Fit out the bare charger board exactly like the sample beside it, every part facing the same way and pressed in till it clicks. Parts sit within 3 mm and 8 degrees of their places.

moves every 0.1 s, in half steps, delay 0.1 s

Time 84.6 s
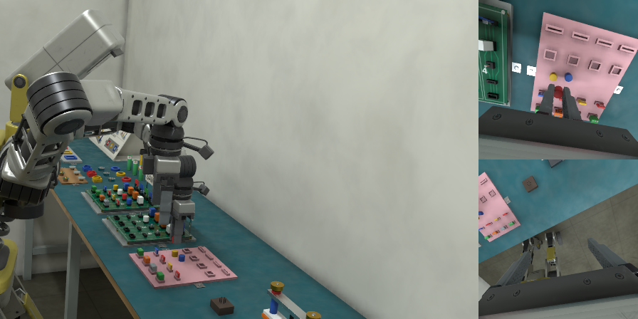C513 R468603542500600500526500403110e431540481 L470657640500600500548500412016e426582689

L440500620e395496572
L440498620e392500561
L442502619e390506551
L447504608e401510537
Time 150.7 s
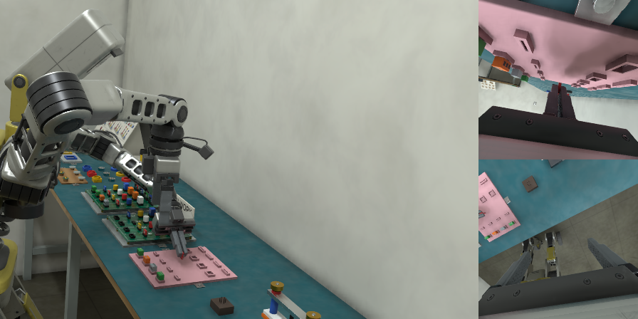C513 R468603542500600500526500403110e431540481 L478661625536557427590501545004e401608703

L483508501562498532500
L484508506564496532500
L484506506562496532500
L482504505562498530500
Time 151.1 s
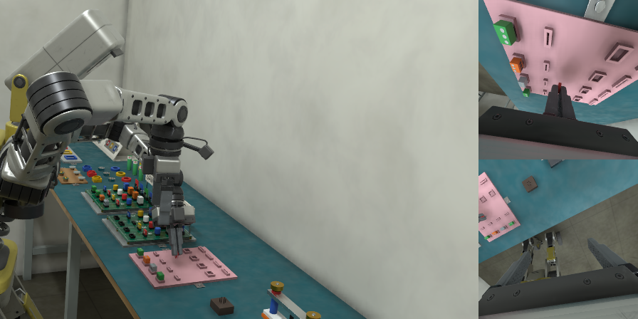C513 R468603542500600500526500403110e431540481 L474662625521588458589501545004e416591698

L482502505562498532500
L480500505562498532500
L480498505561498534500e572472391
L480496505562500532500
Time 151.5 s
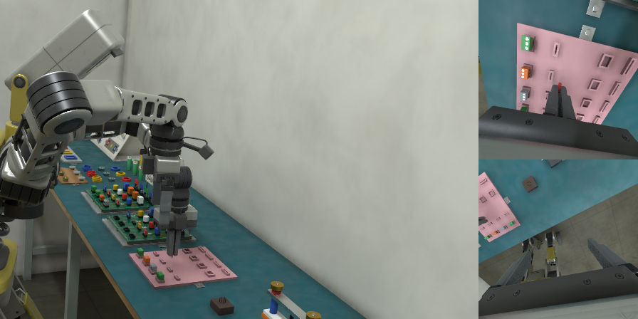C513 R468603542500600500526500403110e431540481 L470662626499600501588500547004e433582681

L479498500556500530500
L478500496547500525500
L487508496527500516500
L494516498509500505500
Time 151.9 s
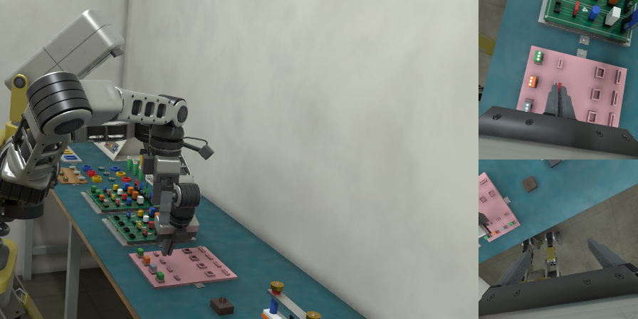C513 R468603542500600500526500403110e431540481 L466662626478589540588500548004e444581658

L498514501
hold
hold
hold
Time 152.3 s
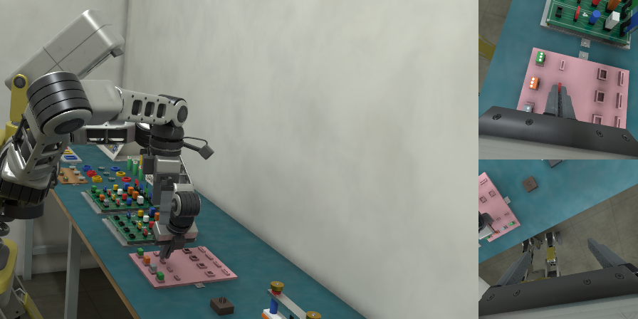C513 R468603542500600500526500403110e431540481 L465664626476587544588500548004e445583656

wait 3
L500502500
L500504500
L500506500
L500508500
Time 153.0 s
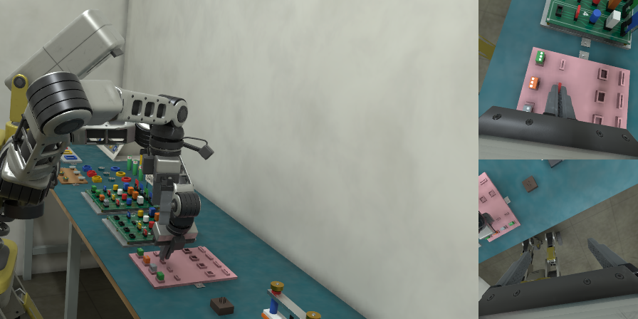C513 R468603542500600500526500403110e431540481 L465665626476587544588500548004e445583656

L500510500
L500508500
L500506500
hold
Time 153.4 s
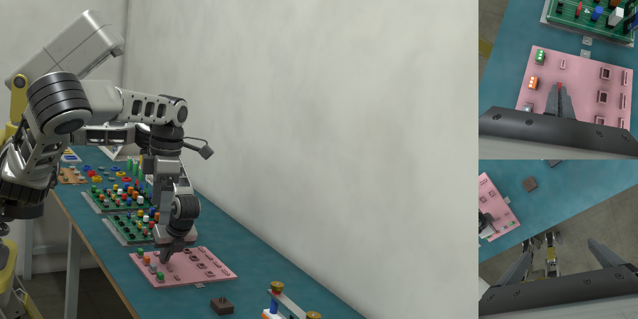C513 R468603542500600500526500403110e431540481 L465666626476587544588500548004e445584655

L500502500
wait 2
L500502500500500500510
L500500500
hold
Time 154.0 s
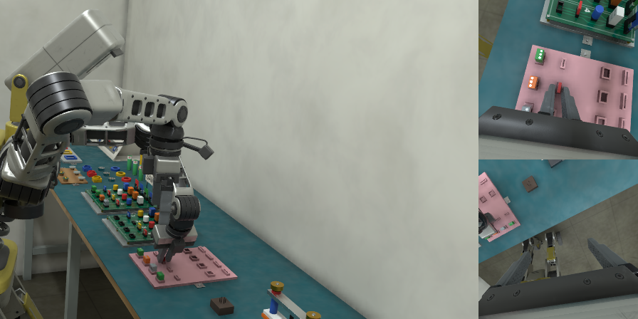C513 R468603542500600500526500403110e431540481 L465667626476587544588500548014e445584655

L500496500
L503484497
L504470495500502500500
L505468497494516498500
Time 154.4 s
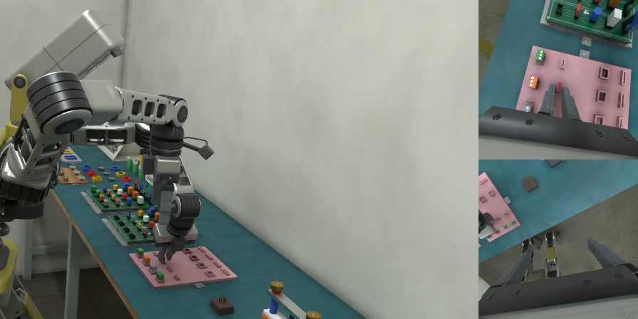C513 R468603542500600500526500403110e431540481 L466664625476587544588500548014e445584655

L503476503488534497500
L505486505483554495500
L503496503479568494515
L504500501476572497500
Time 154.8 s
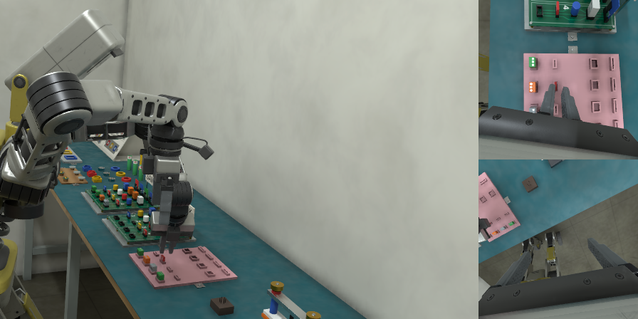C513 R468603542500600500526500403110e431540481 L467660626491591540598500520017e443578660

L502500501475572501500
L502500501476572506500e472490555
L498500499475574508500
L498502501476574510500
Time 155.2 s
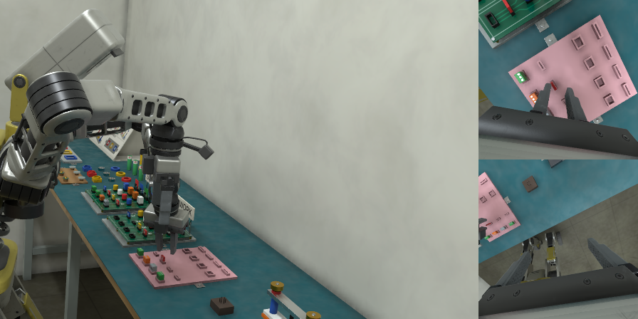C513 R468603542500600500526500403110e431540481 L467660626507597523594501467029e437576672

L496502501480574513500
L493500502481574517500
L491500502483572518500
L495508505490552514500
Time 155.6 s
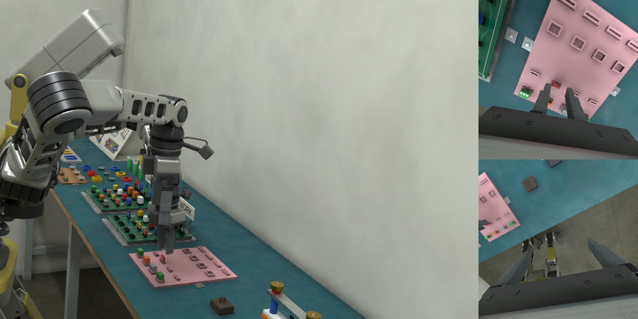C513 R468603542500600500526500403110e431540481 L466660626504600504564500423029e431577682

L497514503496528507500
L498512501
hold
L500500500500500500500
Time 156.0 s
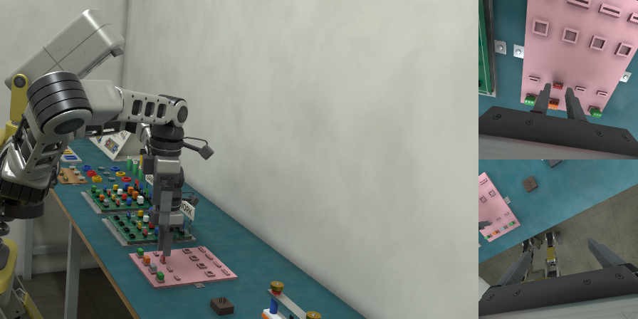C513 R468603542500600500526500403110e431540481 L465662627500600500548500412029e430580684

hold
L500500500
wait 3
L500508500
L500516500
L500520500
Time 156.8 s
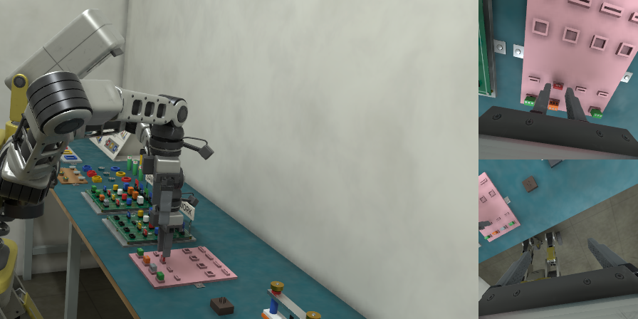C513 R468603542500600500526500403110e431540481 L465663627500600500548500412029e430581684

L500520500
L498514499e504498495
L500508500e504496495
Le500498500
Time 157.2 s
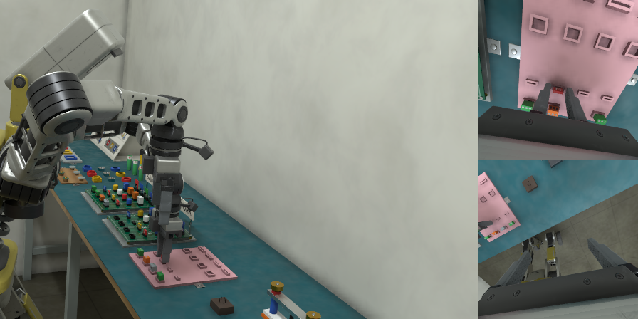C513 R468604542500600500526500403110e431540481 L465667627500600500548500412029e431582683

L500502500
hold
L500500500500500500471
hold
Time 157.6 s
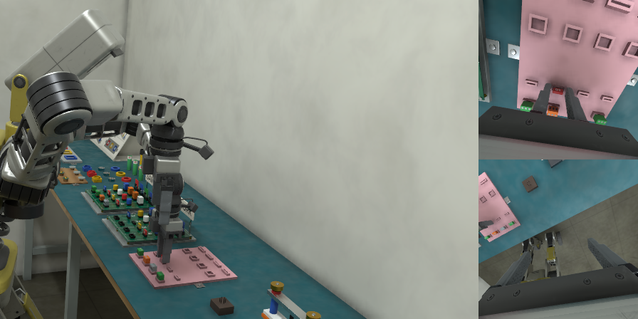C513 R468603542500600500526500403110e431540481 L465667627500600500548500412027e431582683

hold
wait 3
L500484500
L496464505
L487450523
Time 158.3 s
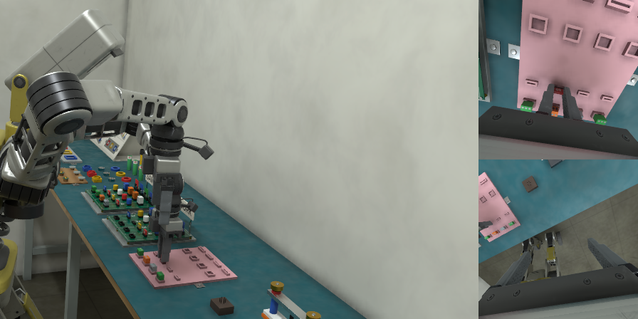C513 R468603542500600500526500403110e431540481 L465666627500600500548500412018e431581683

L477450545
L462466577
L449482600
L444494611
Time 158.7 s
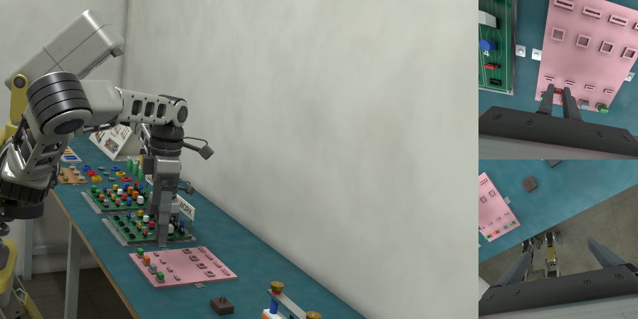C513 R468603542500600500526500403110e431540481 L460657636500600500548500412018e422576692

L444498611e394502562
L444502611
L444500611
L444502611
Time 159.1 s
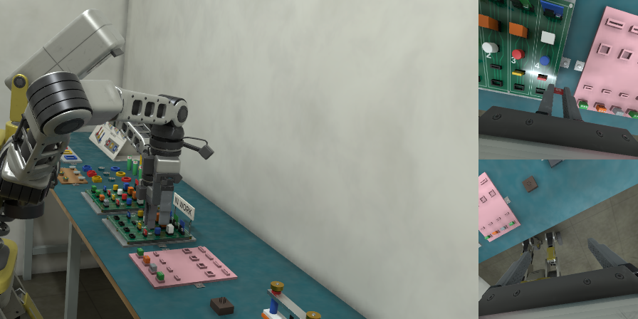C513 R468603542500600500526500403110e431540481 L449656660500600500548499412018e398577706

L445502607
L451510594
L462520577
L476526547
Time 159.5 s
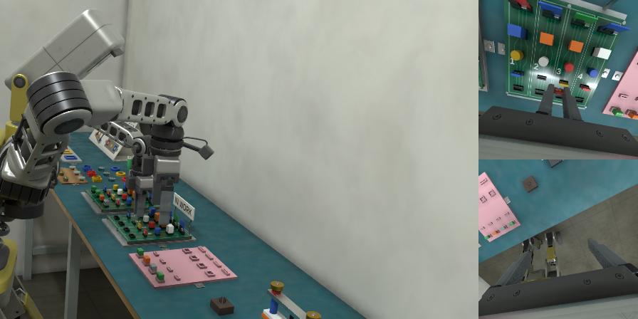C513 R468603542500600500526500403110e431540481 L437657682500600499548499412018e373584711

L492526521
L498516506
hold
hold
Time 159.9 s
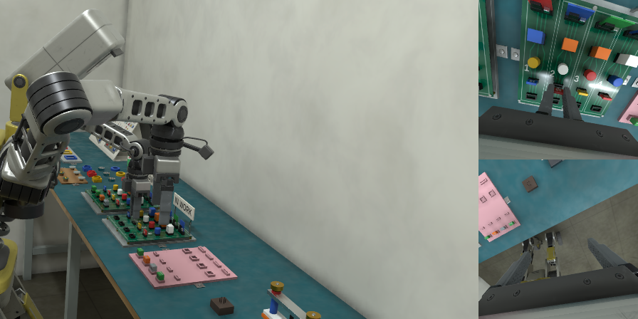C513 R468603542500600500526500403110e431540481 L434661688500600500548500412018e369586711

hold
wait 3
L500504500
L502508501
L500512500
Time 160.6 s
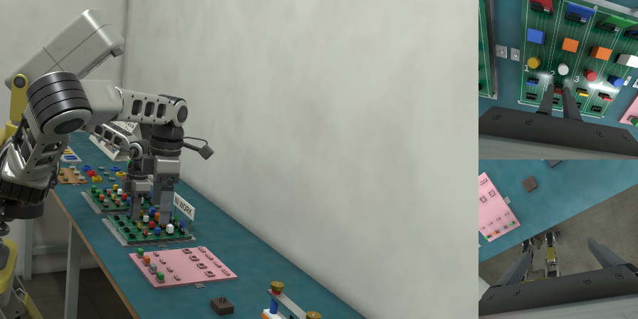C513 R468603542500600500526500403110e431540481 L434662688500600500548500412018e369586711

L500512500
L498516499
L496522501499500502500
L496526501
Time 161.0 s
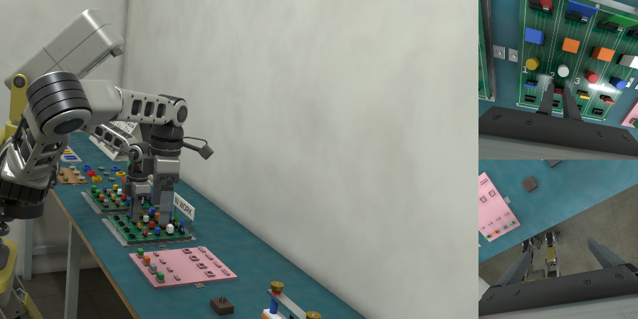C513 R468603542500600500526500403110e431540481 L434664688500600500548500412018e369587712

L494530500
L494528500
L494528500e504510501
L494530500e504510501
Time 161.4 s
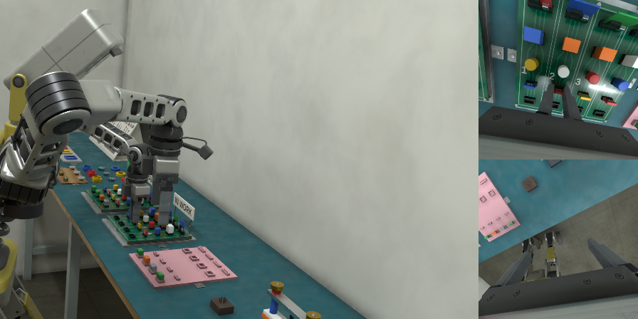C513 R468603542500600500526500403110e431540481 L434665688501600501548500412018e370587712

L494532500e506508502
L494534500e510504501
L494536500e510504501
Le508506500
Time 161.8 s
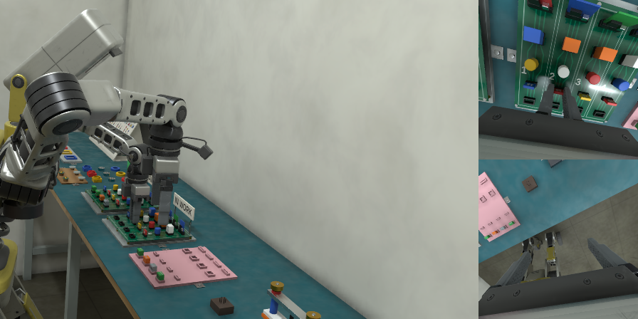C513 R468603542500600500526500403110e431540481 L434665688501600501548500412018e369587712

hold
L494532500499500504500
L494530500
L496518501
L496506499
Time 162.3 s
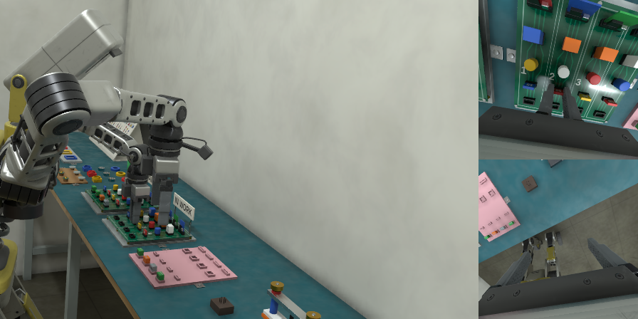C513 R468604542500600500526500403110e431540481 L434665688500600500548500412018e370588712

L498498499499500502500
L500494500500500500500
L500492500
hold
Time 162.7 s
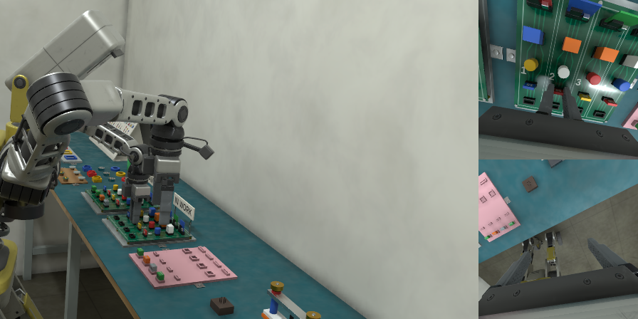C513 R468603542500600500526500403110e431540481 L434665688500600500548500412018e369588712

hold
L500496500500500500510
L500498500500500500511
L500500500
L500500500
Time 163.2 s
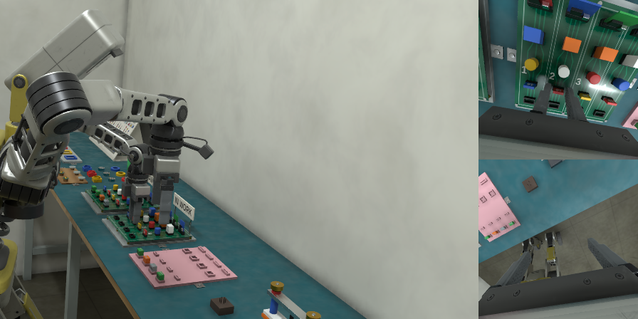C513 R468603542500600500526500403110e431540481 L434665688500600500548500412029e369588712

L501482498
L503462490
L510454463
L517460432
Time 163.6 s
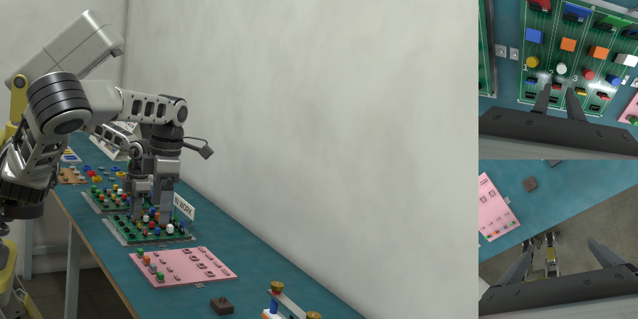C513 R468603542500600500526500403110e431540481 L434660687500600500548500412029e369587712

L524474405
L529490390500500500503
L531498382e614478480
L529500379e618478471
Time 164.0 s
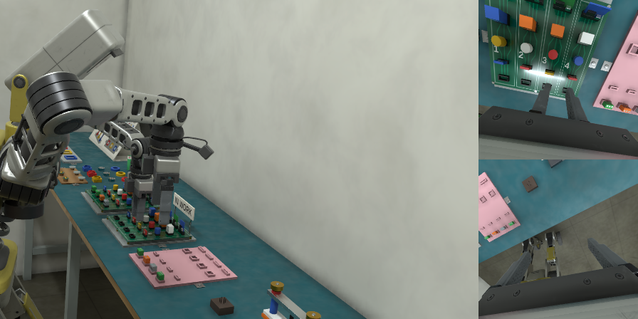C513 R468603542500600500526500403110e431540481 L440655666500600500548500412032e382584711

L529502381e619484458
L528506383
L526516399
L521526419
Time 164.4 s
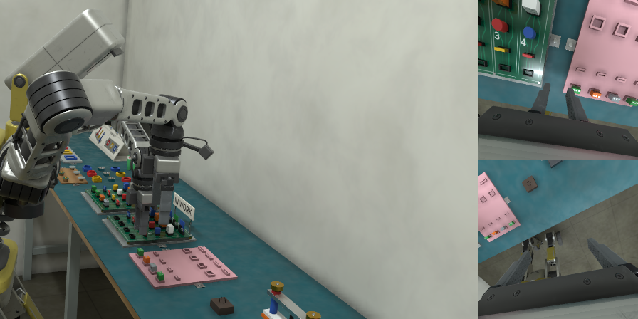C513 R468603542500600500526500403110e431540481 L446656641500600501548501412032e408581702

L511530451
L506526479
L501516496
hold
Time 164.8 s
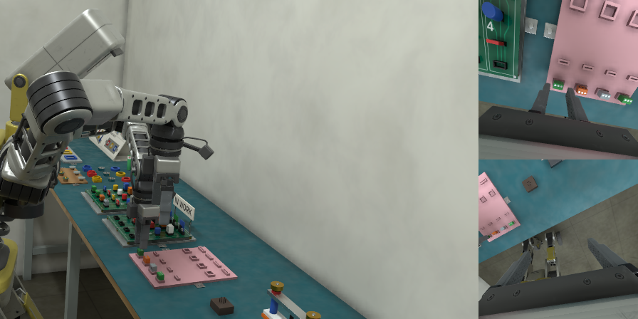C513 R468603542500600500526500403110e431540481 L448661632500600500548500412032e420584695

hold
hold
hold
L502508501
L502518501
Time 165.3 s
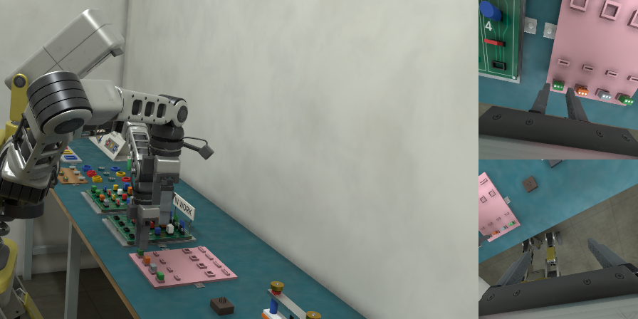C513 R468603542500600500526500403110e431540481 L448662632500600500548500412032e420584695

L499524502
L499520502
L500514500
L501510498
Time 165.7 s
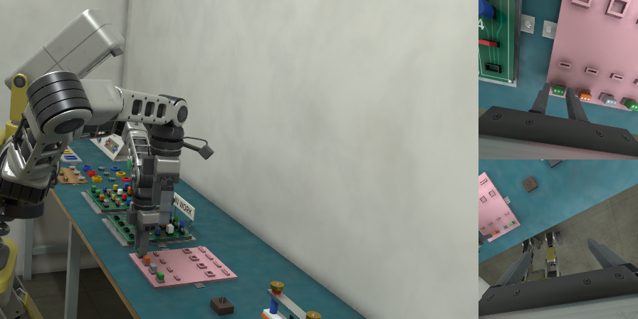C513 R468603542500600500526500403110e431540481 L448666633500600500548500412032e420587695

hold
hold
L500500500500500500468
hold
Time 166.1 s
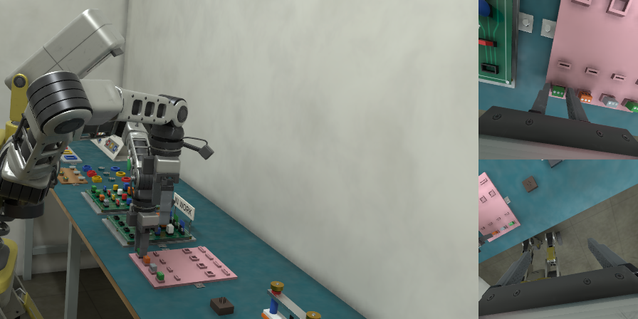C513 R468603542500600500526500403110e431540481 L448667632500600500548500412030e420587694

hold
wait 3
L499484502
L498466506e493474504
L489458524
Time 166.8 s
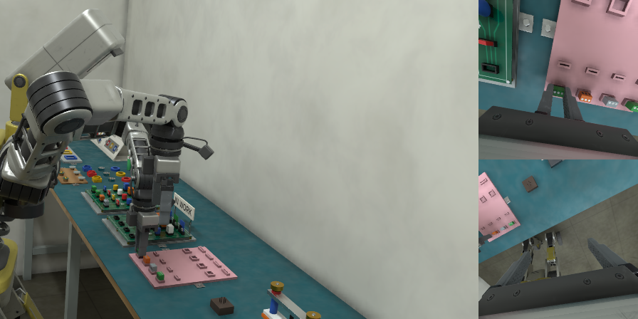C513 R468603542500600500526500403110e431540481 L448666632500600500548500412020e420587694

L476460547
L464474577
L453488601
L448498612
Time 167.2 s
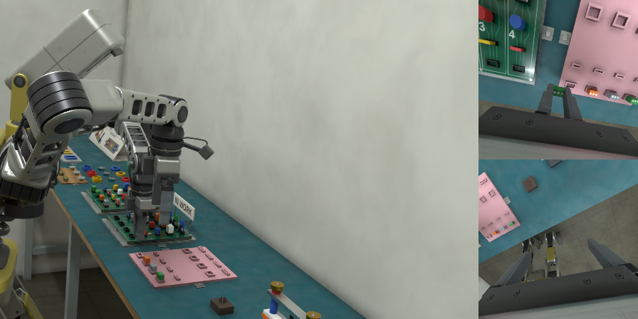C513 R468603542500600500526500403110e431540481 L444658642500600500548500412020e409582702

L448500612
L448500612
L446500612
L446500612
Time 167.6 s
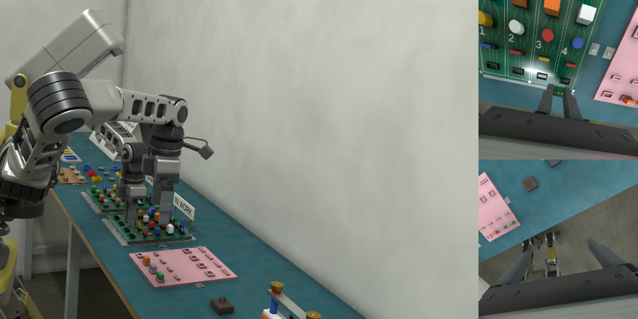C513 R468603542500600500526500403110e431540481 L433658666500600499548499412020e379585711

L449502610
L457504596
L464510577
L478516548e466512488
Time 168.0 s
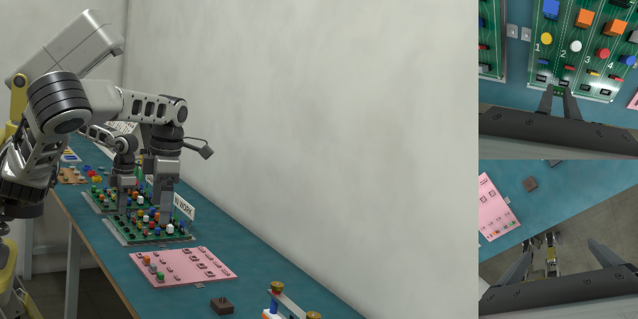C513 R468603542500600500526500403110e431540481 L422658688500600499548499412020e354590709

L492518523e487510494
L498512508
hold
hold
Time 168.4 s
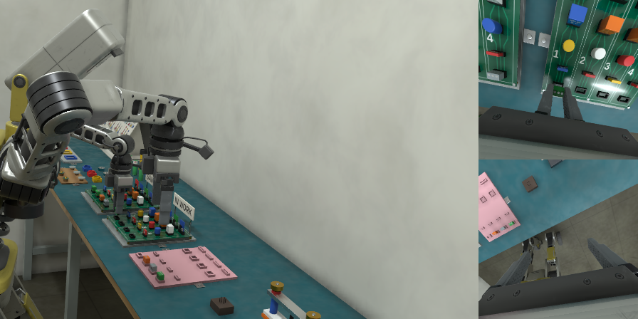C513 R468603542500600500526500403110e431540481 L419661695500600500548500412020e349592708

hold
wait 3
L500504500
L500510500
L500512500
